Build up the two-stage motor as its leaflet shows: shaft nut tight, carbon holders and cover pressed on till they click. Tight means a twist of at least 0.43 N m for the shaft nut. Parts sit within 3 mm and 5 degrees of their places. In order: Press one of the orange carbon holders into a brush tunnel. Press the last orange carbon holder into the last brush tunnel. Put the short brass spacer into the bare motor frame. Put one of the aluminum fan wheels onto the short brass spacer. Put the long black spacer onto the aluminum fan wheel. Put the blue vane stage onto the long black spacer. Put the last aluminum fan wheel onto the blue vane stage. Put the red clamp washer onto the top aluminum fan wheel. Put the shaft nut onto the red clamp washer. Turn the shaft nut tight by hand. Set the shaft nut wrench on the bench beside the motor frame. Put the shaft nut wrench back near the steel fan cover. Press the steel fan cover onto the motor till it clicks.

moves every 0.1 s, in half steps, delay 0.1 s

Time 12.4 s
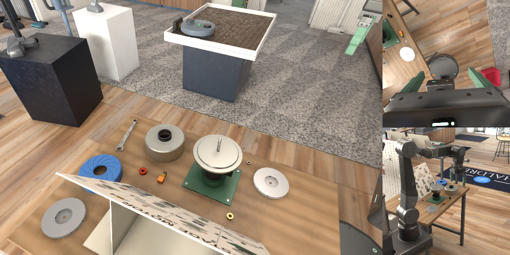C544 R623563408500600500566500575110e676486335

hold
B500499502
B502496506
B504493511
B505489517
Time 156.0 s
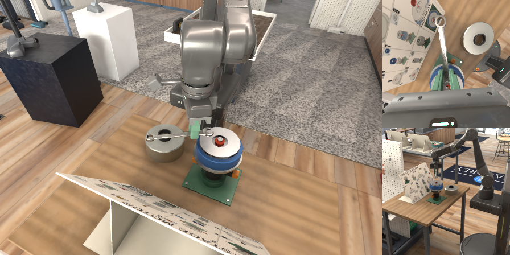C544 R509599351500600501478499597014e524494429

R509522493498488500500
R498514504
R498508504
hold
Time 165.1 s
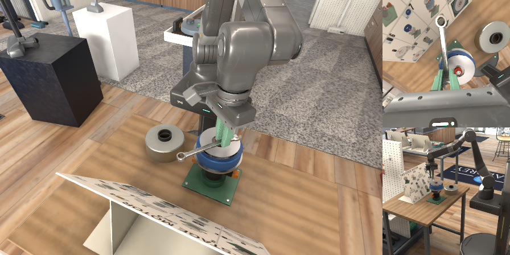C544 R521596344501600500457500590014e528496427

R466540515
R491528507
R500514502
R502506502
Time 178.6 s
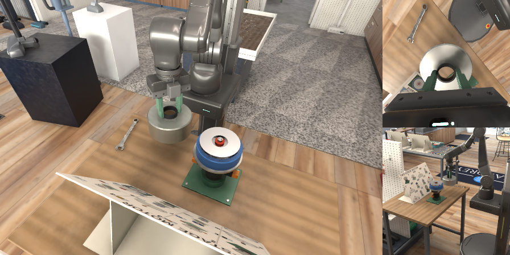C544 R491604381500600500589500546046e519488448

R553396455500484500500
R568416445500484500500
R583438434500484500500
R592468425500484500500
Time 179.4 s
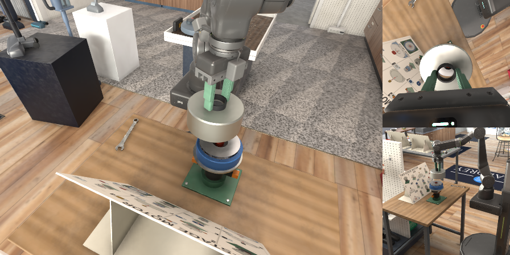C544 R522580357500600501576500565046e527490443

R509528495
R498514504
R498508504500500500500
hold
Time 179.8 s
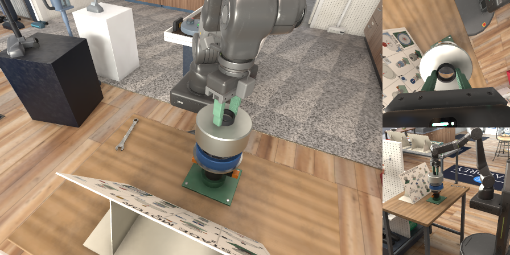C544 R525586353500600500574500567046e528491439

hold
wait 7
R498496504
hold
hold
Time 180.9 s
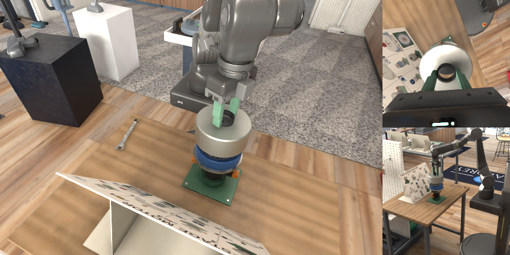C544 R525587353500600500574500567046e529491438

hold
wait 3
R500520504
R501540506500498502500
R501540506
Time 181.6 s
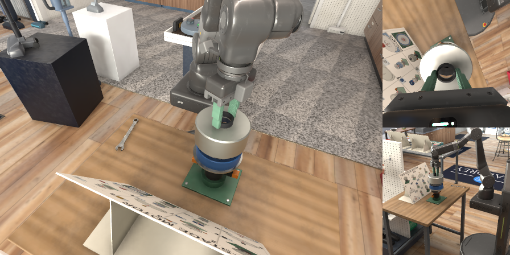C544 R525590354500600500574500567046e529491438

R500528504
R498520502
R498518502
R500516504
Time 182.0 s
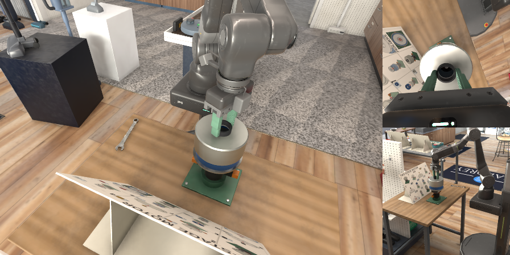C544 R525597354499600500573500568046e529492435

R500516504
R500516502
R498516502
R498516502
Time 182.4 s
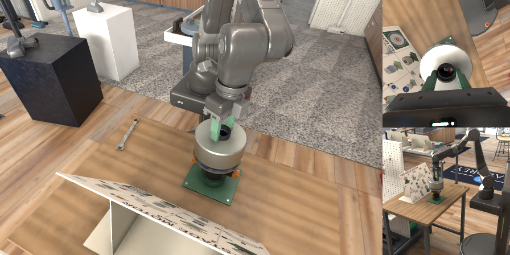C544 R525601354499600500573500568046e530493433

R500516502
R500516502
R500516502
R500522502
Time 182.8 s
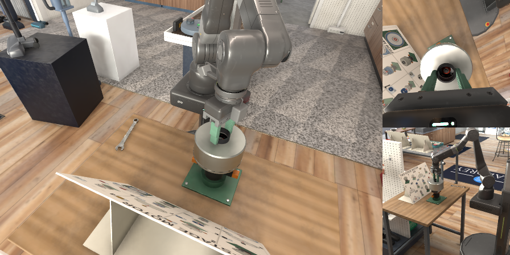C544 R525603354500600500573500568046e530494431

R500526502
hold
hold
hold
R500510502
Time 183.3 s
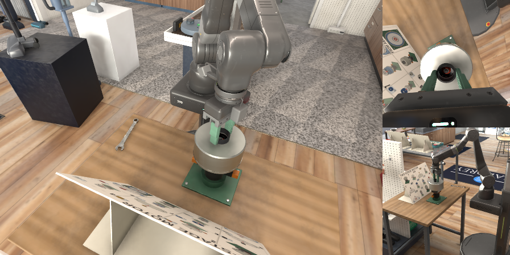C544 R525603354499600500573501568046e530494431

R500500502500500500520
R500498502
hold
hold
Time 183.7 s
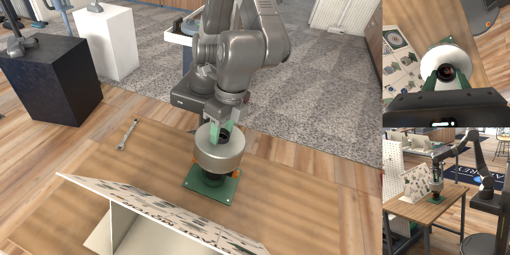C544 R525603354499600500573501568056e530494432

hold
R498498502
R498492502
R500458502
R500422502
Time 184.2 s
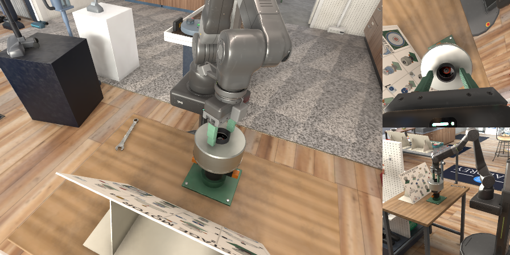C544 R525602354499600500573501568066e530494432

R500406504
R498408504
R498422502
R500442502
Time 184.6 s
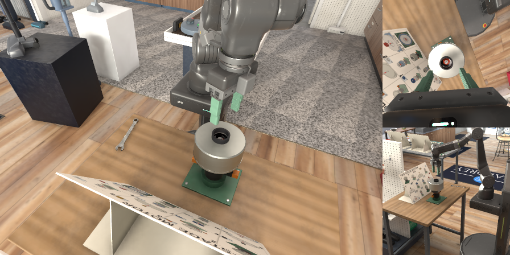C544 R525583354499600499573501568066e528491440

R500464500
R500482500
hold
hold
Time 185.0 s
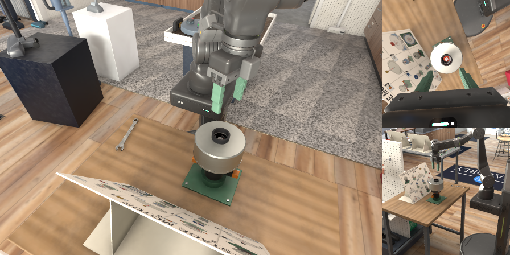C544 R525576354499600500573501568066e528490443

hold
hold
hold
hold
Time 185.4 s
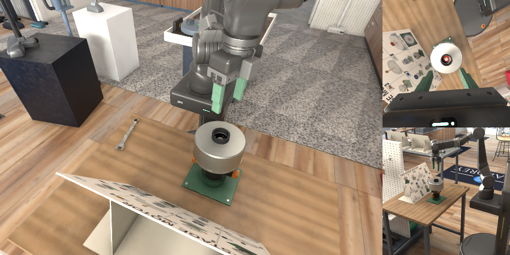C544 R525576354499600500573501568066e528490443

hold
hold
hold
hold
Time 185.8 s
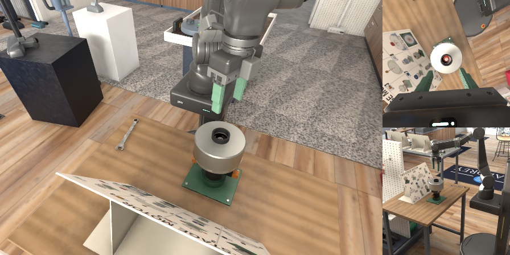C544 R525576354499600500573501568066e528490443

done
